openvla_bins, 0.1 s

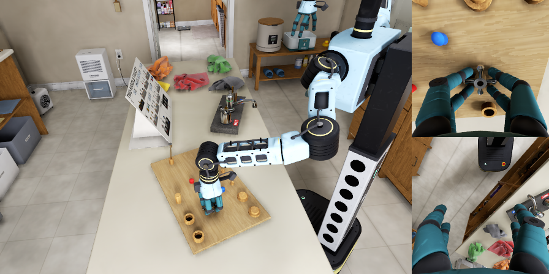R 465 -506 1294, 4 80 60, -70 45 -55, 112, tips 19 -66 131, 19 66 131, -19 66 131, -19 -66 131. L 14 232 918, 3 80 60, 33 56 -76, 24, tips 19 20 131, 19 -20 131, -19 -20 131, -19 20 131. Base. Camera 767, -4 -80 -61

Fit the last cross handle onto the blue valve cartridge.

128 128 128 128 128 128 255 128 128 128 128 128 128 128 128 128 128 128 128 128 128 128 128 128 128 34 128 128 128 128 128 128 128 128 128 128 128 128 128 128 128
